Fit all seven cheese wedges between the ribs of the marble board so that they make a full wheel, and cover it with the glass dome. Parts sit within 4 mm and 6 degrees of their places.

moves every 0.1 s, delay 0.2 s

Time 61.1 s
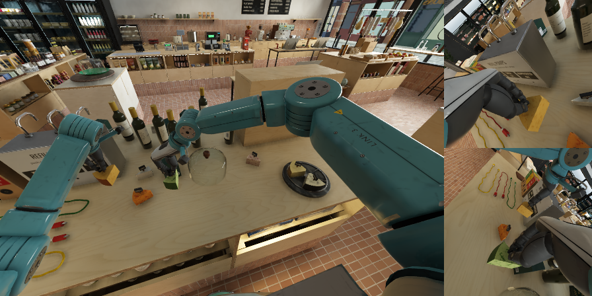C541 R453603337500600500401500516003t515535624i521553626m504554626e545535321 L388603343500600500593500464003t515464624i522446626m504445626e404582266

B477443500
B475440500
L501499500 B474438501
B474437501
B473436500
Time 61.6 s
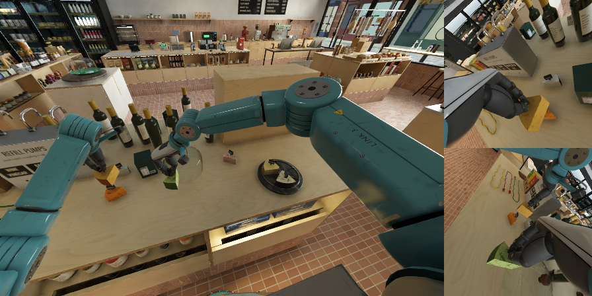C541 R453603337500600500401500516003t515535624i521553626m504554625e549535320 L388603343500600500593500464003t515464624i522446626m504445626e407582265

B473435500
B473436500
B474438500
B475440500
B477443500
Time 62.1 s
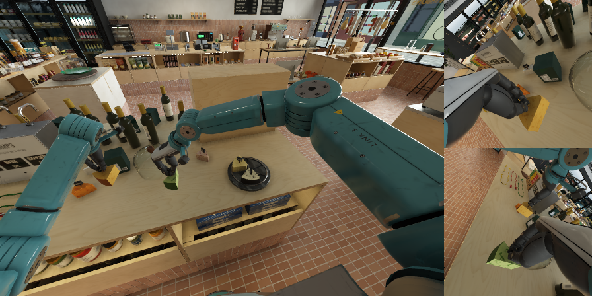C541 R453603337500600500401500516003t515535624i521553626m504554625e544535321 L388603343500600500593500464003t516464624i522446626m504445626e403582266

B478447500
B480451500
B482456500
Lt503485495 B484462500
B487469501
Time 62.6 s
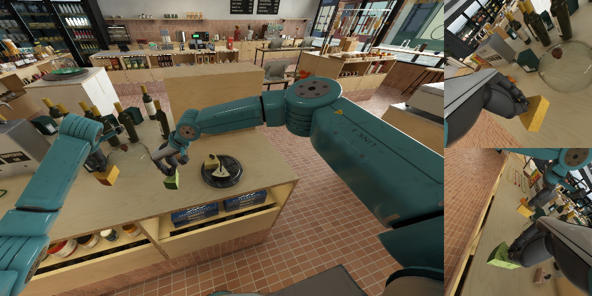C541 R453603337500600500401500516003t515535624i521553626m504554625e544535321 L388603343500600500593500464003t516464624i522446626m504445626e403582266

B490475501
B492482500
B495489499
B499495499
B507498495
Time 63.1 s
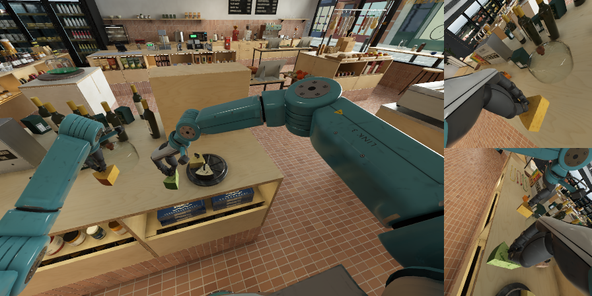C541 R453603337500600500401500516003t515535624i521553626m504554625e545535321 L388603343500600500593500464003t516464625i522446626m504446626e403582266

B519497487
B533495477
B545492468
B553490462
B558489458
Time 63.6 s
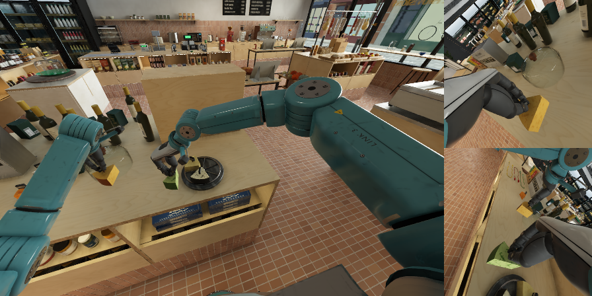C541 R453603337500600500401500516003t515535624i521553626m504554625e546535324 L388603343500600500593500464003t516464625i522446626m504446626e404582271

B559490457
B557490459
B551491463
B543492469
L501498498501500500500 B532494477
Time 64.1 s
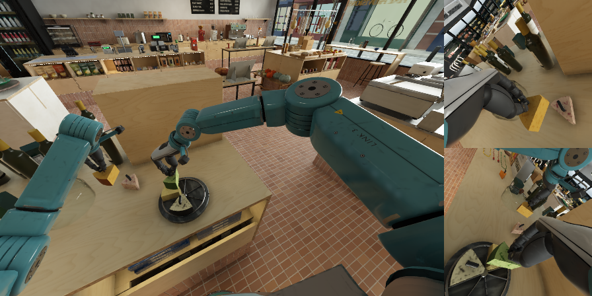C541 R453603337500600500401500516003t515535624i521553626m504554625e546535322 L388603343500600499593500464003t516464625i522446626m504446626e404582270

B519497486
hold
hold
hold
hold
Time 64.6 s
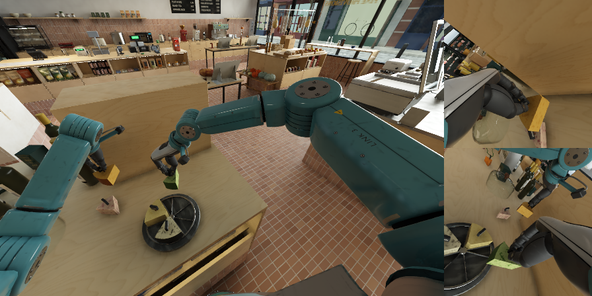C541 R453603337500600500401500516003t515535624i521553626m504554625e545535320 L388603343500600500593500464003t516464625i522446626m504446626e404582265

hold
hold
hold
hold
hold
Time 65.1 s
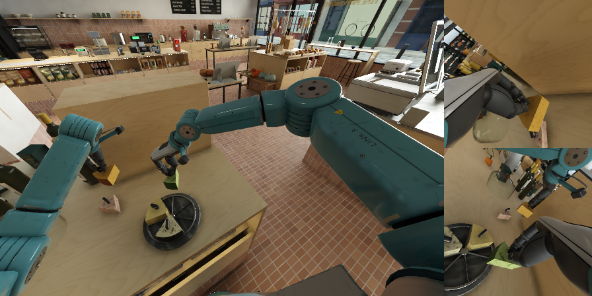C541 R453603337500600500401500516003t515535624i521553626m504554625e545535321 L388603343500600500593500464003t516464625i522446626m504446626e403582266

R509500500500504500500 L505500499500506500500
R521500500500508500500 L511500497500513500500
R536499501500514500500 L518500495500523500500
R547499502500519500500 L523500495500530500500
R554499502500522500500 L526501494500534501500
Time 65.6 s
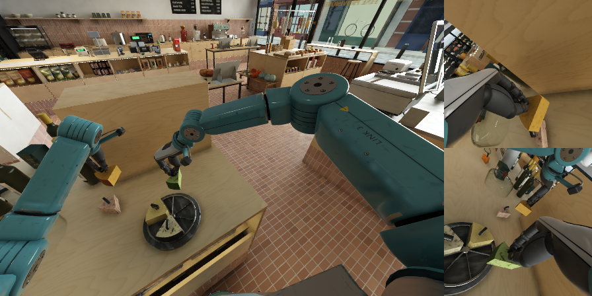C541 R459603337500600500403500524003t515535624i521553626m504554625e552530321 L391603342500600500588500452003t516464625i522446626m504446626e402585262

R556500501499523500500e548490495 L528501494500536501500
R557500502499523500500e547497493 L528501493500536500500
R558500502500523500500e548500490 L528501494500536500500
R558500502500524499500 L528501494500536500500
R558500502499524499500 L528501494499537500500
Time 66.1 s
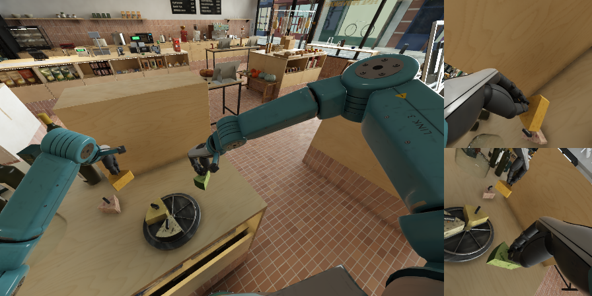C541 R491603338499600500423499563003t516535624i521553626m504554625e577526318 L406604339498600501536501407003t516464625i522446626m504446626e396588253

R558500503499524499500 L528501494500537500500
R558500503500523499500e541506479 L528501494500536499500
R556500502500523499500 L528501493500536499500
R551500502500521499500e538514476 L527501493500536500500
R540500502499517499500 L527501494500536500500
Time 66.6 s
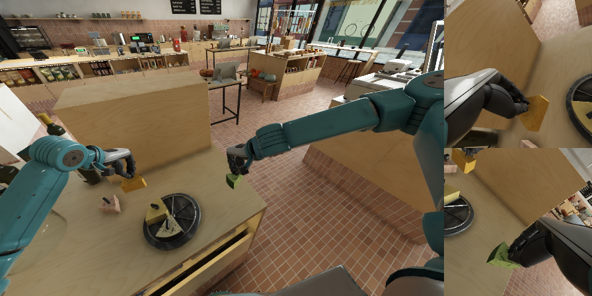C541 R518603339499600501452499588003t516535624i521553626m504554625e601530308 L420605336498600501477501403003t516464625i522446626m504446626e393587250

R528501502499511499500 L528501495500536500500
R514500501500506499500 L528501494500537499500
R505500500 L527501494500537499500
L527501494500536500500
R500500500 L528501494501536500500
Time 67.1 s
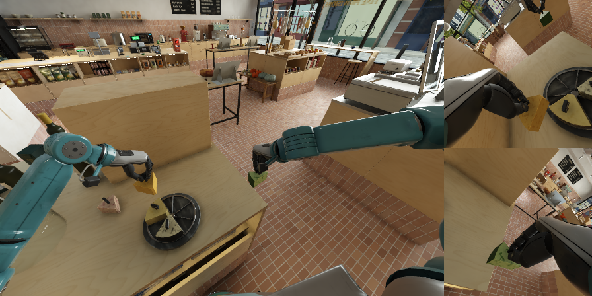C541 R534603339500600500473500596003t516535624i521553626m504554625e610533301 L435606332500600502421501438003t516464625i522446626m504446626e396584257

L528501494501536500500
L527503494500535500500
L525509494500534500500
Rt503515495i499490496m500496498 L523516495500531500500
L517526496500522500500
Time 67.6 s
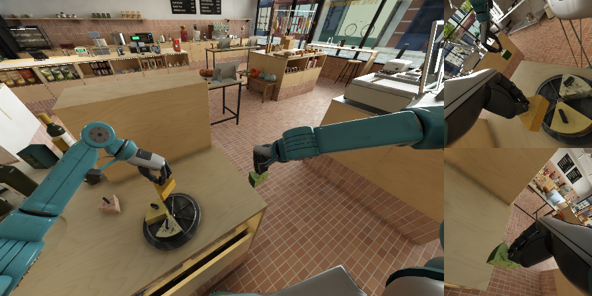C541 R534603339500600500473500596003t516535624i521553626m504554625e609533301 L450608329502600503400502505003t516464625i522446626m504446626e405580268

L511532498500513500500
L505527499500506500500
L501517500
L500509500
L500505500
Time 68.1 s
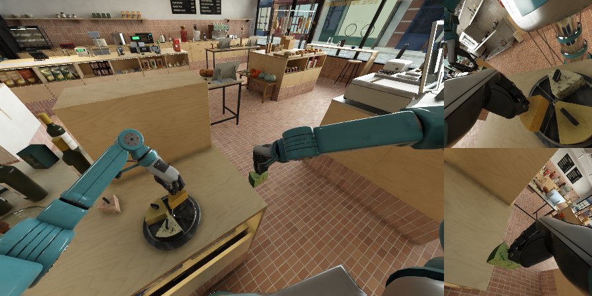C541 R534603339500600500473500596003t516535624i521553626m504554625e609533301 L456620328503600502404502528003t516464625i522446626m504446626e412582271

hold
hold
hold
L500501500500502500500
L500503500500503500500
L501504500500503500500
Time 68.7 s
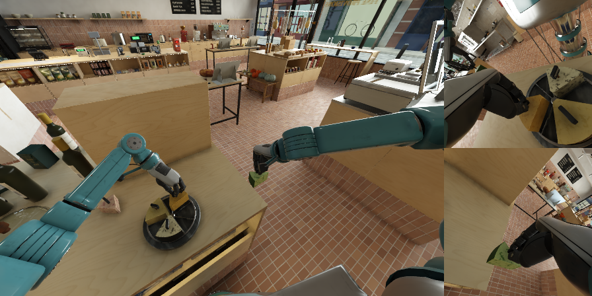C541 R534603339500600500473500596003t516535624i521553626m504554625e609533301 L456622328503600502404502528003t516464625i522446626m504446626e412583271

L501505500
L501506500
L500506500
L500506500
L500506500
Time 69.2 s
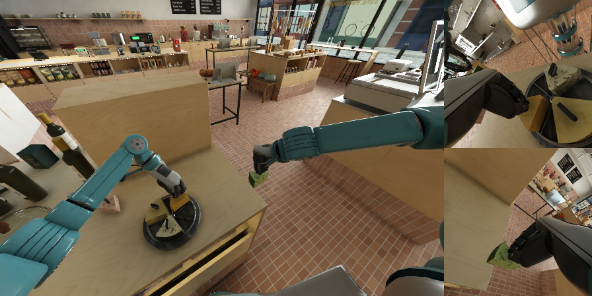C541 R534603339500600500473500596003t516535624i521553626m504554625e609533301 L456625328503600502405502531003t516464625i522446626m504446626e414583271

L500506500
L500506500t501488497i499508498m500504498
L500504500t500496499i500503499m500501499
L499502500t500501500i500500499m500499500
L499501500t500501500i500499500m500499500
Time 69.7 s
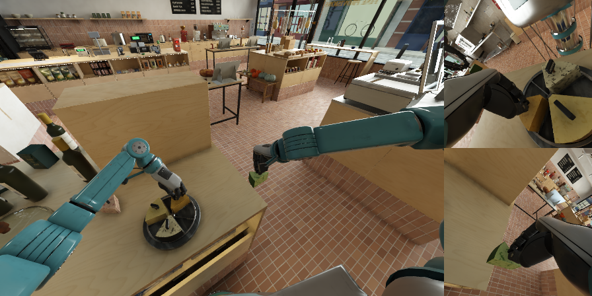C541 R534603339500600500473500596003t516535624i521553626m504554625e609533301 L456628328503600502405502531003t516464625i522446626m504446626e414584271

L499501500t500502500i500498500m500498500
Lt500502500i500498500m500497500
Lt500505500i500493500m500493500
Lt500503500i499493499m500495500
Lt500501499i499495499
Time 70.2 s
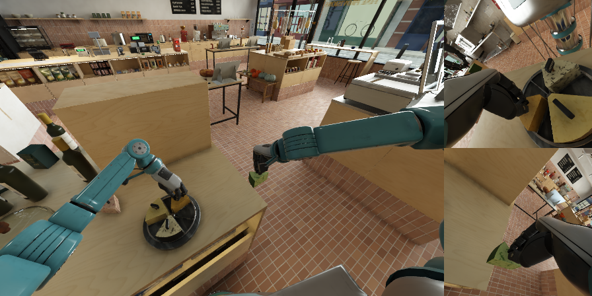C541 R534603339500600500473500596003t516535624i521553626m504554625e609533301 L456629328503600502405502531013t516469625i522441626m504440626e414584271

Li499499500
R497500499500497500500 L500495500
R491500496500491500500 L500484500i500501500
R483499492500483500500 L493472500500497500500t499500500
R473499488500474501500 L480464499500489500500
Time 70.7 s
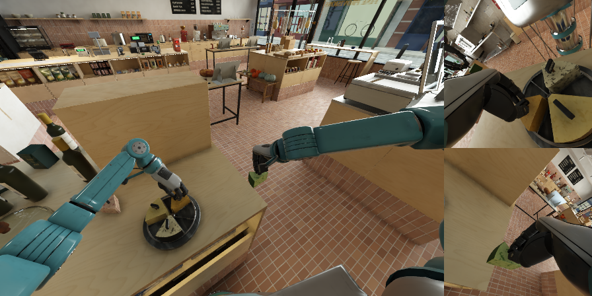C541 R531603338500600500464500593003t516535624i521553626m504554625e609533301 L456624328503600502405502531015t516468624i521438626m504438626e413583271

R466499485500468501500e490493508 L463467499500479501500t500505501i500494500m500495500
R463499484501465501500e485490511 L447481498499470500500t500506500m500494499
R462499483501464501500 L438493498499464500500t500505500
R462499483500463501500t501514495 L435498498499462500500
R463499484500463500500e472494517 L435500498499463500500m500499500
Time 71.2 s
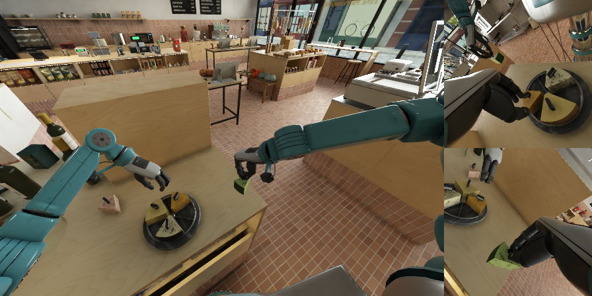C541 R515603331499600501422499562003t516536624i521553626m504554625e603530306 L435613328501600502401501490025t515473624i521433625m504433625e398583261

R463499484500463501500 L435501499499463500500
R462500483500463501500 L436502499499463500500
R462499484501464501500 L438503498499464500500
R462499484500464501500 L444509498499468500500
R463499484500463501500 L455518499500475501500
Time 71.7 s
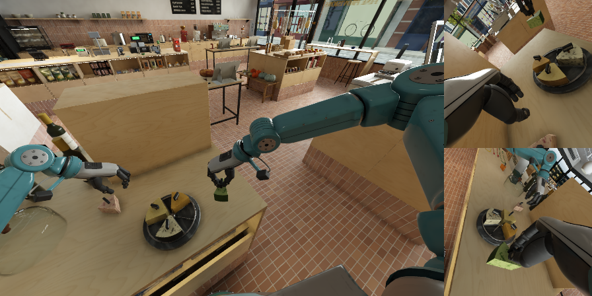C541 R495603323499600501400499500003t515536624i521553626m504554625e586528316 L401614327501600500429501429027t515474624i521433625m504432625e384582243

R463499483500462501500 L470523500500483501500
R462499483500463501500 L486521500500491501500
R463501483500464501500e446519507 L496515499
R464505483500465501500e443517502 L500508500
R469512485500469501500e446519498 L501504500
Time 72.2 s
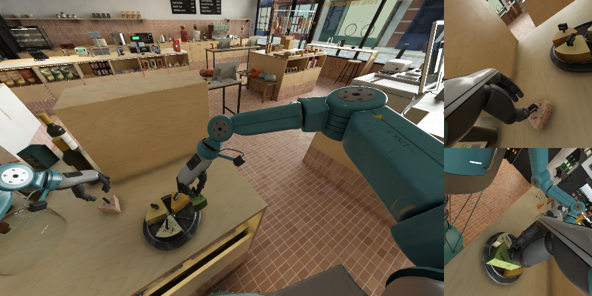C541 R475603314498600499422498438003t515536624i521553626m504554625e562541322 L387623326500600500451500413027t515474624i521433625m504432625e383584237

R476523489500477501500e457521495
R485526494500486500500
R494521498501494500500
R499514500
R500508501
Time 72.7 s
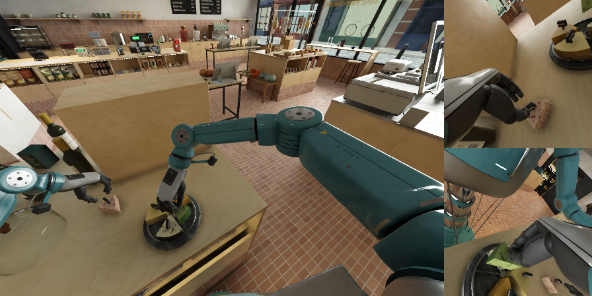C541 R464613309498600497450497414003t515536624i521553626m504554625e542550320 L387624326500600500451500413027t515474624i521433625m504432625e384585237

R500504500
R500501500500500500500
hold
hold
R501507500499497500500 L500505500
R501514501498495500500 L500511500t500498500i500503500m500502500
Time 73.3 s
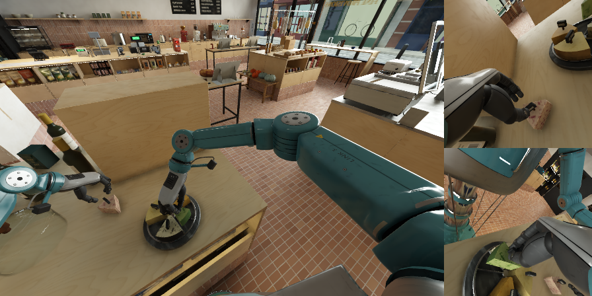C541 R464615309498600498449497414003t515536624i521553626m504554625e542552320 L387624326500600500451500413027t515474624i521433625m504432625e383585237

R501520501498496500500 L500516500t500496500i500505500m500504500
R500522501 L500517500t500496500i500505500
R500520500 L500515500t500496500i500506500m500504500
R500516500 L500511500t500497500i500506500m500504500
R500512500e498504499 L500506500t500497500i500506499m500504500
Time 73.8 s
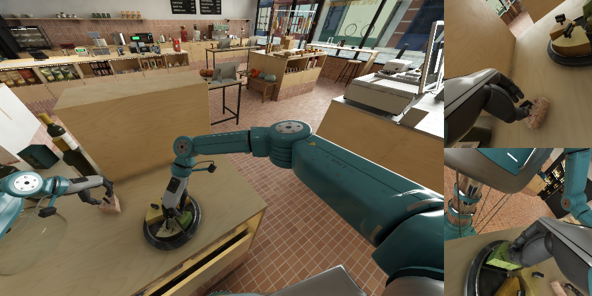C541 R464625309498600495454495411003t515536624i521553626m504554625e539559318 L387632326500600500451500413018t515470624i521438626m504436625e385587237

R500509500t502511497i500492497m500497499e499503499 Lt500497500i500506499m500504500
R500506500t501504499i500497499m500499500e501501499 Lt500496500i500505500m500504500
Rt500499500i500501500m500501500 Lt500496500i500499500m500504500
Rt500499500i499501500m500501500 Lt500496500m500504500
Rt500498500i499502500m500502500 L499500500500500499500t500501500m500504500
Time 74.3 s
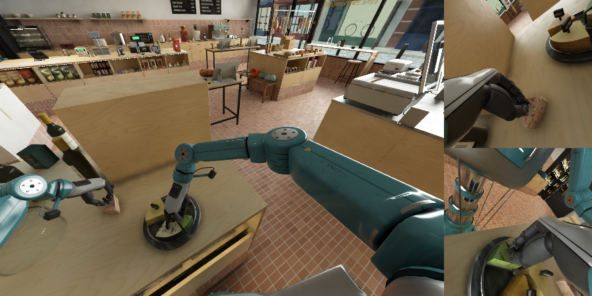C541 R464629309498600495454495411004t516535624i521554626m504555626e538560318 L387633326500600500451500413008t515466624i521445626m504442625e385588237

Rt500498500i500502500m500503500 L500500500t499500500i500500501m500499500
Rt500495499i500506499m500506499 Lt500495498i500504499m500501499
Rt500496500i500507499 Lt501489497i500507498m500502499
Rt500499500m500504500 Lt501486496i499508497m500504499
R500496500t500502500i500503500 L500496500t501488496m501504498
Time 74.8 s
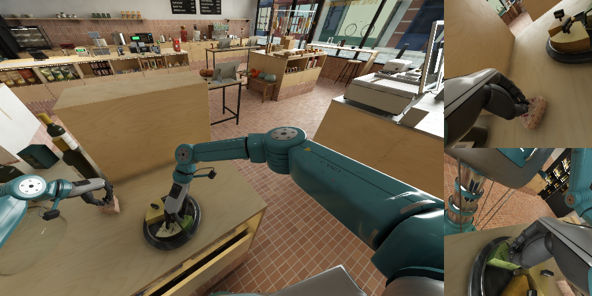C541 R464629309498600495454495411013t515531624i521558626m504559625e538560318 L387633326500600500451500413006t515464624i521444625m504443625e385588237

R500487500t500502500 L500486500i499508497m501505498
R504475502500504500500 L501471500500501500500
R513465505500512500500 L505454500500504500500
R524465510500522500500t500495500i501504500m500505500e547470512 L513446499500511500500
R534477515500532500500t500494500i501505500m500506500 L525450498501522500500
